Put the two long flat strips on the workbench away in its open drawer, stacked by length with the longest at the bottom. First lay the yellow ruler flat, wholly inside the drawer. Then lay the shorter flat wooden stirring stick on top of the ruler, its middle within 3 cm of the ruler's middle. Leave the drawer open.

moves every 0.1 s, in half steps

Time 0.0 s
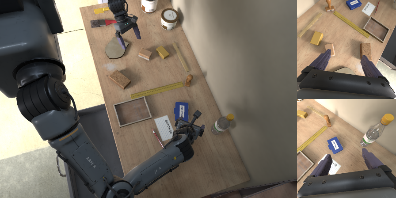C566 R574774345537577552590485459094e492699263 L501778455536583457428496431094e404709498

hold
R500504500 L500504500
R500516500e500516500 L500516500e500516500
R500532500e500534500 L500532500e500534500
R497546500e500544500 L499546498e500544500
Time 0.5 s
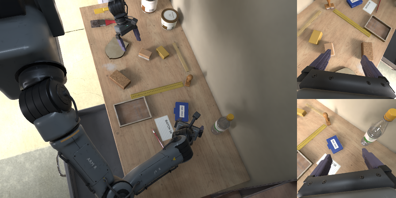C566 R574779345536577552590485459094e492703263 L501783455536583457428496431094e404712498

R500552500e500546503 L500552500e500546497
R500550500e500544503 L500548500e500544497
R500542500e500542500 L500542500e500540500
R500538500e500540500 L500538500e500540500
R500536500e500538500 L500538500e500540500
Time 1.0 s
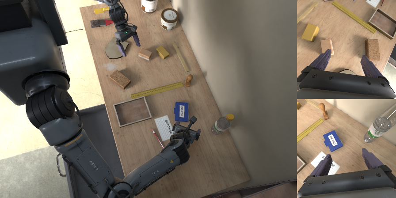C566 R574792345536577552590485459094e492715263 L501795455536583457428496431094e404724497

R500538500e500538500 L500538500e500538500
R500536500e500538500 L500536500e500536503
R500526500e502534496 L500526500e501536504
R501510502 L500512500
hold
